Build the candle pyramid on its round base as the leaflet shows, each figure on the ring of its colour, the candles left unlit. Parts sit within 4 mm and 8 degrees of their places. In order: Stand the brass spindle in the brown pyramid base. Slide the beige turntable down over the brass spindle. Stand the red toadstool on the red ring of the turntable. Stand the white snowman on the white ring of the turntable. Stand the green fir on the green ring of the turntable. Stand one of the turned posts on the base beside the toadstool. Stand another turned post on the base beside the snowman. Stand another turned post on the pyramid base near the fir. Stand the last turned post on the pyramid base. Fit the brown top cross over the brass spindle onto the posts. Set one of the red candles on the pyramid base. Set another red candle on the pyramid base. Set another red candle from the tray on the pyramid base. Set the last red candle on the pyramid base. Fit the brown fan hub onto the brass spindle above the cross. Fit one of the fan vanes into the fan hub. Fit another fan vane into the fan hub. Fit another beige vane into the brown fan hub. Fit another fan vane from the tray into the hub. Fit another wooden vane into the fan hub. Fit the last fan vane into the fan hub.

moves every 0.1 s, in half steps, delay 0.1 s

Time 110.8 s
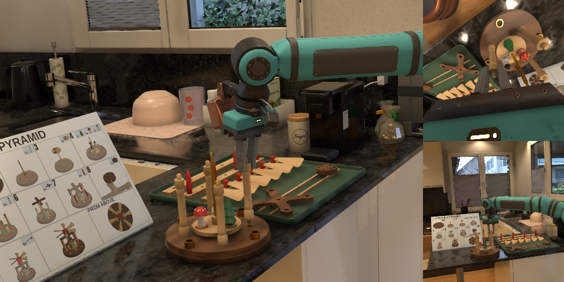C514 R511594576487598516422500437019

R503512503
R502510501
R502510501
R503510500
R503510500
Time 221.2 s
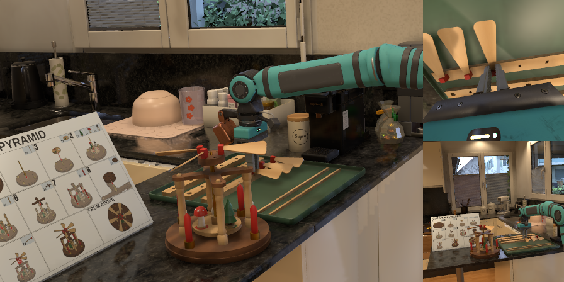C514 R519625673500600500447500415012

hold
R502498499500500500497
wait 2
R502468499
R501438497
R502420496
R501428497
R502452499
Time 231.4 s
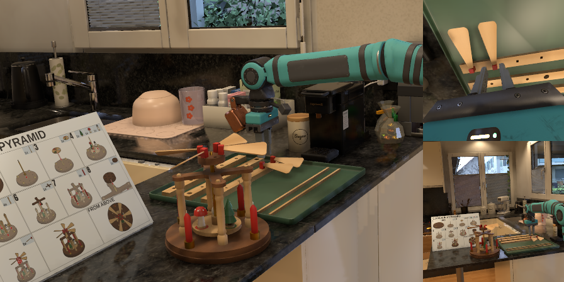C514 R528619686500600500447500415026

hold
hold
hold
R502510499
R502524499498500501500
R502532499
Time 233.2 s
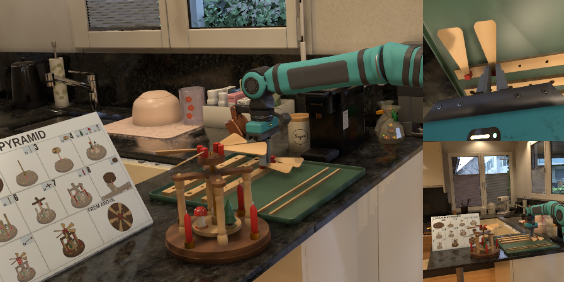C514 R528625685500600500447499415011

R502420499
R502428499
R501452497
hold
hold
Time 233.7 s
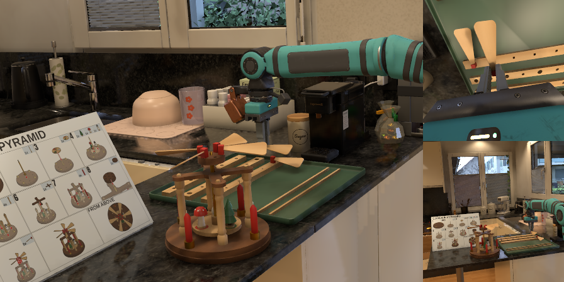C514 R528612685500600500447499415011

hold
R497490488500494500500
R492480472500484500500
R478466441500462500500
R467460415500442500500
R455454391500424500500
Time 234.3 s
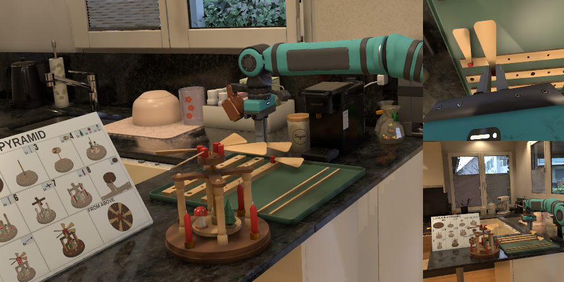C514 R526609681500600499455499411011

R449450380500416500500
R446448375500410500500
R446448373500406500500
R446448373500404500500
R446446373498404500500
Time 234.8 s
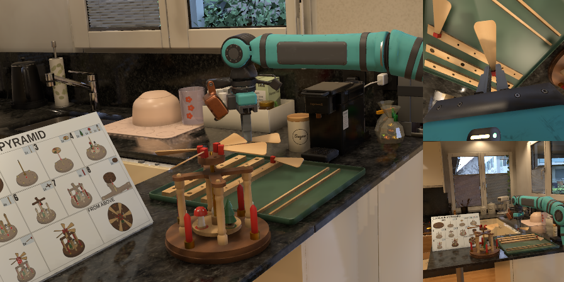C514 R514598655501600500520500402011

R448446374498404499500
R449446373497404501500
R452448372499404502500
R454448370499404501500
R456450370498404501500
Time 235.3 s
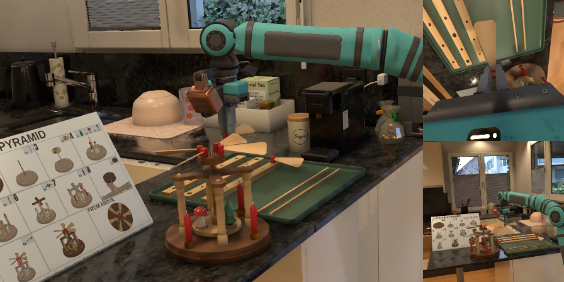C514 R502586626500600501582500443011

R458450369497406499500
R465454366497408499500
R470460369498412500500
R477470380498424500500
R485480399498438500500
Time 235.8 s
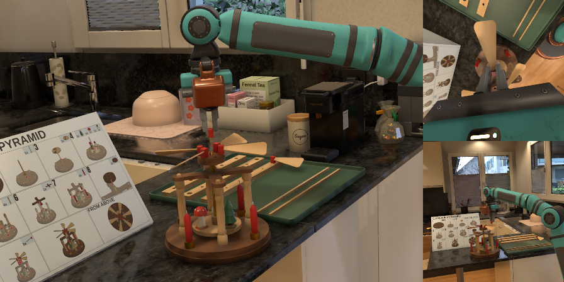C514 R493576596501600501599499513011

R492494428498458499500
R497502456497474501500
R502504481499488502500
hold
R503498499
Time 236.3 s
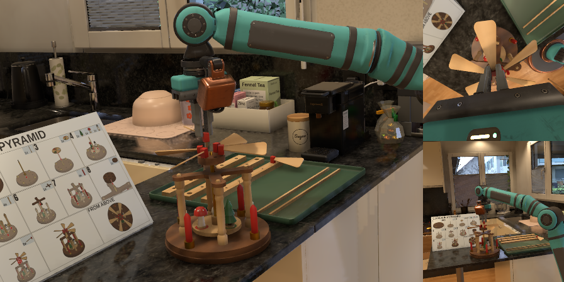C514 R490575580500600500589500545011

R502496501498500499500
hold
hold
hold
R504500500
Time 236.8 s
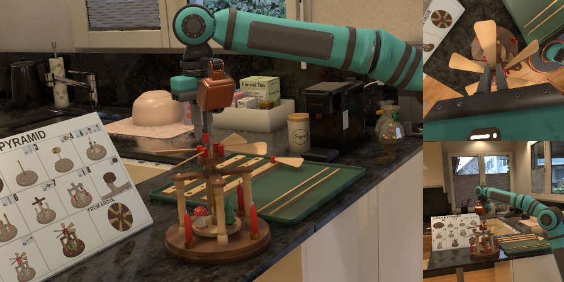C514 R490575580501600499589500545011

R504502502
R502506501
R502508501
R502510501
R504510500
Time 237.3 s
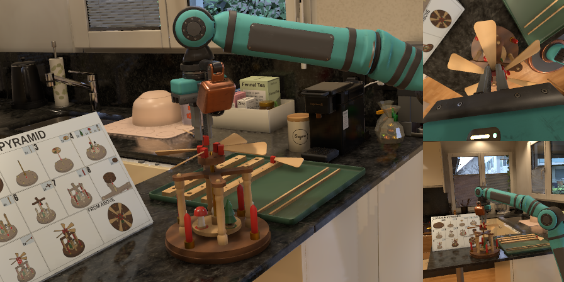C514 R490577580501600499589500545011

R504510502
R504512502
R504510502
R502510501
R502508501
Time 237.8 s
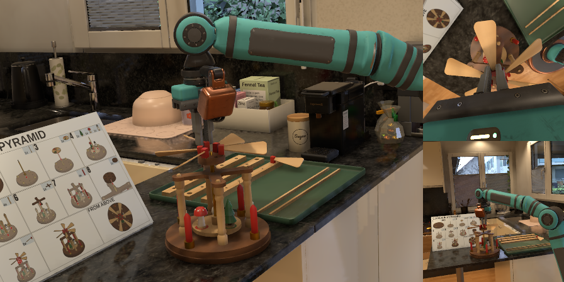C514 R490580580501600500589500545011

hold
hold
hold
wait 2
R505496503
hold
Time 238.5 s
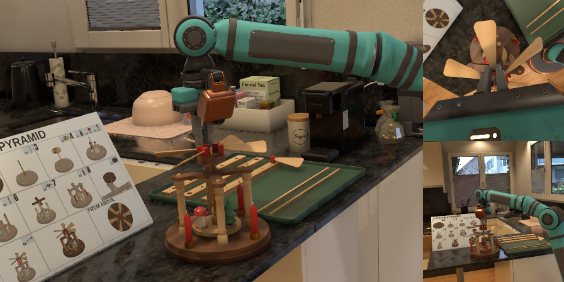C514 R490581580501600499589500545011

R505496503
hold
hold
R504498502502500501505
hold
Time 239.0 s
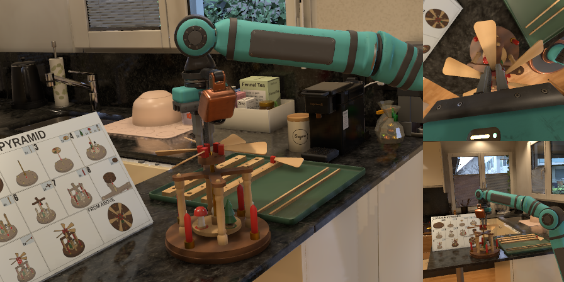C514 R490581580501600500589500545011

hold
hold
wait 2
R504480502
R504462505500502500500
R508452520500510500500
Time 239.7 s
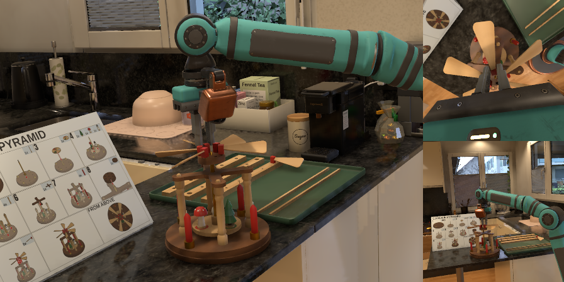C514 R491579580500600500589499545016

R514456543500522500500
R526470579500542500500
R537486610499560502510
R545506629500572500500
R548522633500578500500
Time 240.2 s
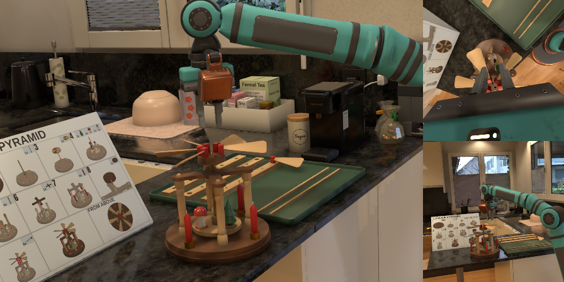C514 R495573596500600500598500518026

R549534633502582500500
R551542632502584500500
R553546630502584500500
R552550627500584500500
R552554626501582502500
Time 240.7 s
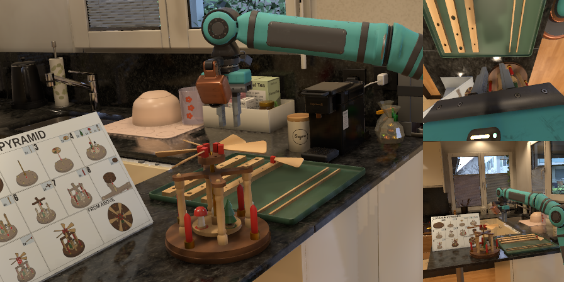C514 R506582626501600500589499454026

R553556622503582501500
R554558621503582500500
R553560621503584500500
R554560622502584501500
R555560621502582501500
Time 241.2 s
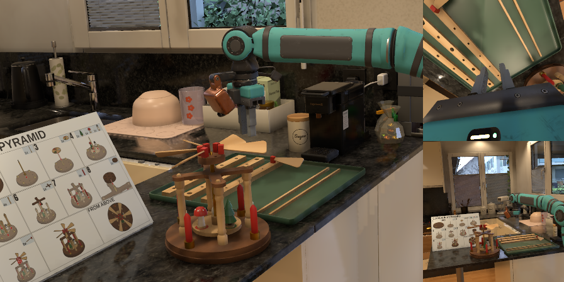C514 R518595654500600500542500409026

R555560621502580501500
R554560620500580500500
R554560618502578500500
R553558617502576500500
R548552604502566500500
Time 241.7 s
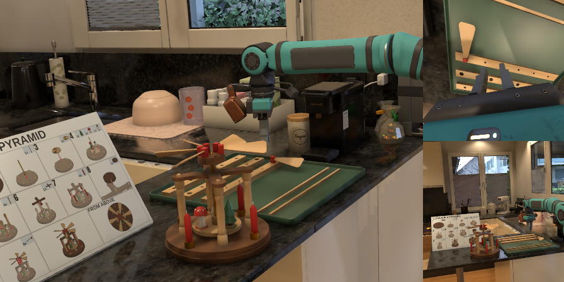C514 R530609681500600499479499402026

R539544589502554499500
R529534562502536499500
R517524539502522499500
R509512516502510499500
R503504505
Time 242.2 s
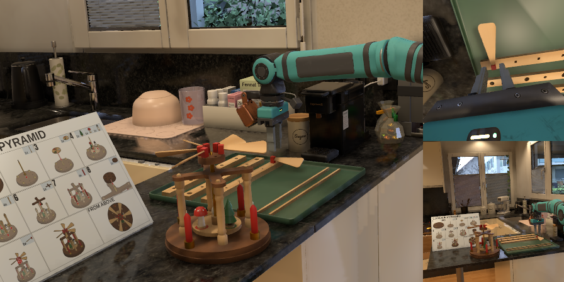C514 R537618698500600500447500415026

hold
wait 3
R500498496
R499498494
hold
hold
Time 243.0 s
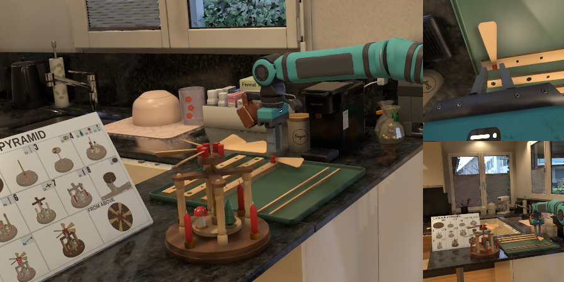C514 R537619698500600500447500415026

hold
R501510497
R501524497
R501532497
R501530497498500501500
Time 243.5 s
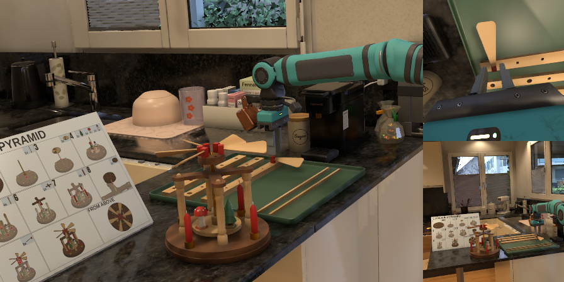C514 R537622698500600500447500415026

R501518497
hold
hold
hold
R502496499500500500483
hold
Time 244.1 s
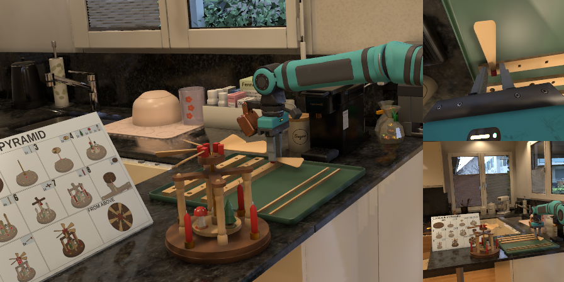C514 R537625697500600500447500415026

hold
hold
hold
R501498497502500499497
hold
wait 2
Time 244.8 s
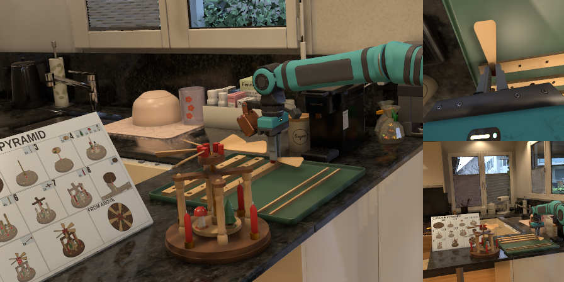C514 R537625698500600500447500415011

R501468497
R501438497
R501420497
R502426499
R502452499
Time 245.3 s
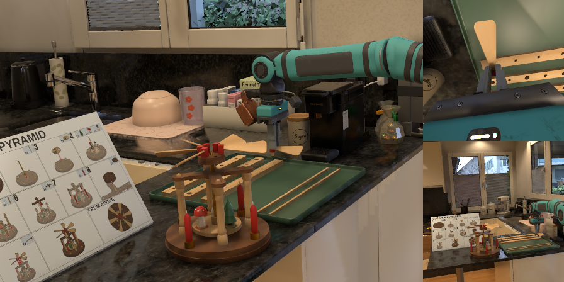C514 R537615697500600500447500415011

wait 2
R501498497
hold
R500496496
R498488485501502502500
R491476470501504502500
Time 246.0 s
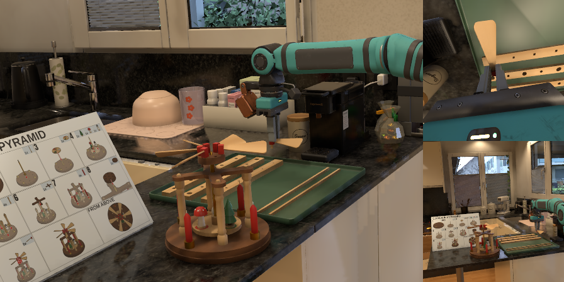C514 R537611697500600500447500415011

R480460439500506500500
R469450411500506500500
R459444386500508500500
R455440376498510501500
R450442371498510501500
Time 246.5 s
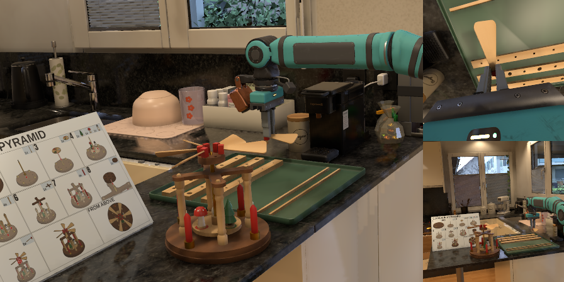C514 R532605686500600500444500417011

R450444371498510501500
R449444371500510500500
R450442372498510501500
R451444370498510501500
R452444371498510501500
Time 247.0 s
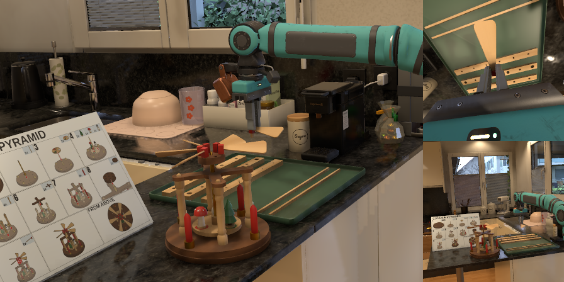C514 R520591654500600501437500423011

R453444370498510501500
R452444372498510501500
R454444372499510501500
R455444372499512499500
R456444370499512499500
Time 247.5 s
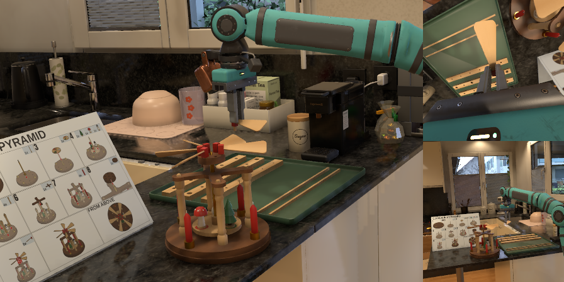C514 R508578625499600501431500428011

R458444370499514501500
R463444368499516501500
R468446367499518501500
R471452366499520502500
R477462367499520502500
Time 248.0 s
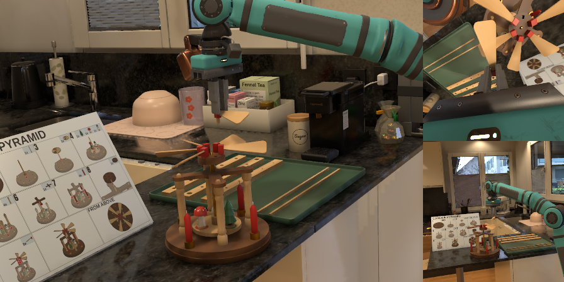C514 R499566595499600501423500437011

R489484380499522502500
R499510398500522500500
R506542430500518500500
R510562457500512500500
R508564482
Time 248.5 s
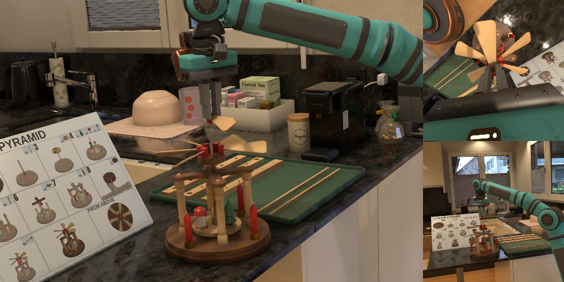C514 R496564569499600502413500450011

R506546494
R503524499
hold
hold
hold
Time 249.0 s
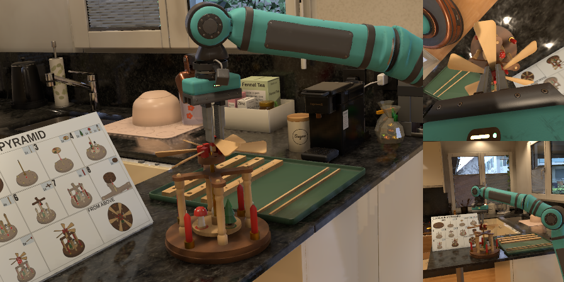C514 R496574566499600502412500452011

hold
hold
R505496503
R506496506
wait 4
R504498500
R504500500
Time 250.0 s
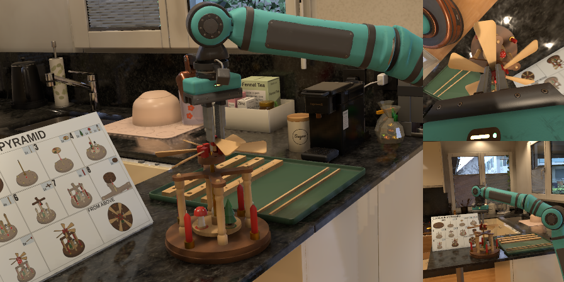C514 R497574567499600502412500452011

R504504500
R503508499
R503510499
R504510502
R504510502
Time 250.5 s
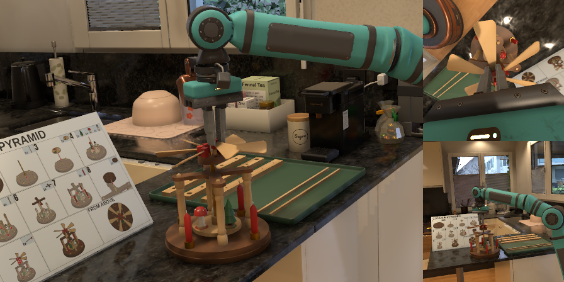C514 R497576566499600502412500452011

R504510502
R503510499
R504510500499502502500
R503510499499504502500
R502508501
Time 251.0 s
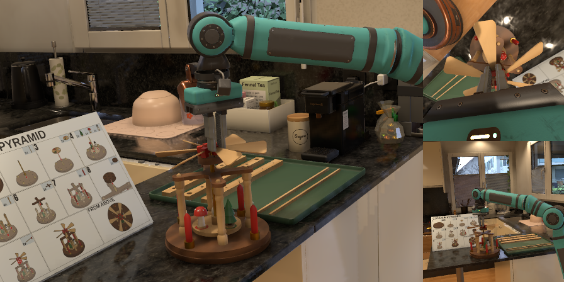C514 R497580566498600501412499453011

R502504501500504500500
hold
R504498502
hold
hold
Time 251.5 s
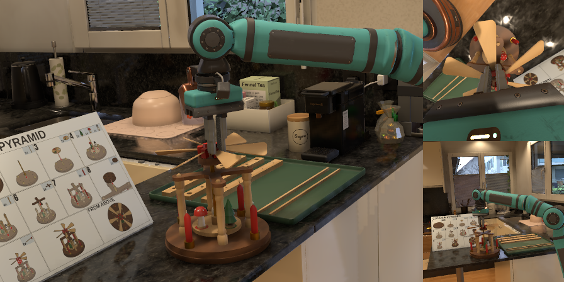C514 R497581566498600501411499455011

hold
R504498502500500500505
hold
hold
R503496499
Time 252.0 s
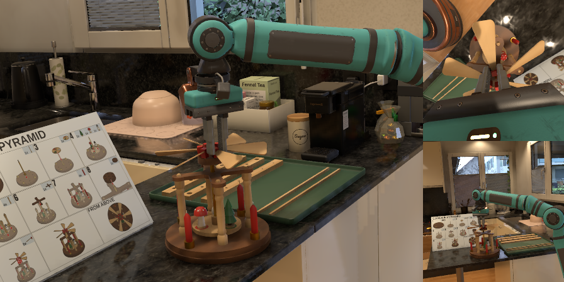C514 R497581567498600501411499455016

hold
hold
hold
R504480502
R507458504
R526424511
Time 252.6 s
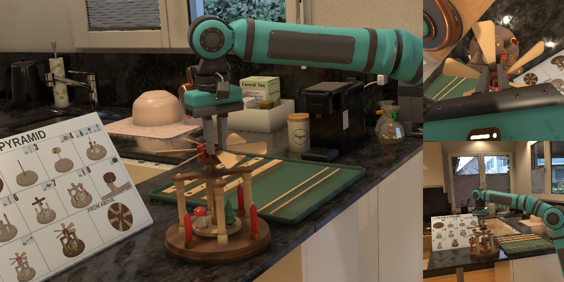C514 R497580566499600501411499455016

R549404523498500499500
R577404535
R588422543497500496540
R576448536499500497540
R554466525499500497540
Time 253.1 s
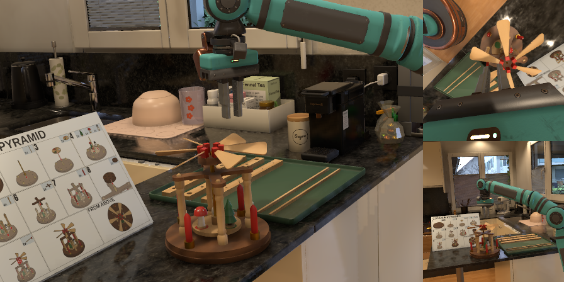C514 R508562572499600500411499455020

R529484510500498500540
R513492505500500500540
R504496502500500500530
R502498501
hold
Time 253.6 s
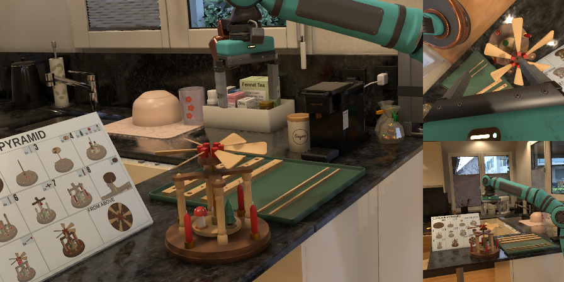C514 R515558575500600500411500455110

hold
hold
hold
hold
hold
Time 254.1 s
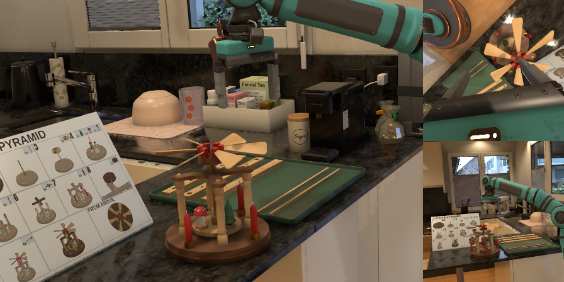C514 R515558575500600500411500454110

hold
hold
hold
hold
hold
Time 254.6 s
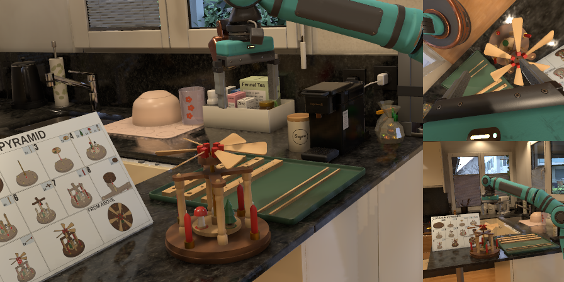C514 R515558575500600500411500454110

done
